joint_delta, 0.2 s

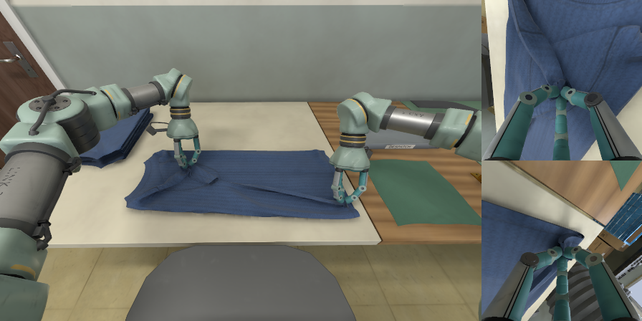R joints 95 48 -104 94 -110 126 1, 408 -295 834, -50 0 -87, -87 0 50, 3, tips 0 -7 147, 7 7 147, -9 6 147. L joints 94 22 -101 61 -113 127 40, 538 181 841, -39 0 -92, 63 73 -27, 2, tips 0 6 147, 9 -6 147, -8 -6 147. Torso joints 247. Base. Head 0 45. Camera 108 -1 1285, 70 0 -71, 0 -100 0

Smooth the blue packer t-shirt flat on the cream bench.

R501490493480502507484529t500527482i470480473m531481474 L497505498510503505502529t500475482i470519474m531519473 B500500500 E499500
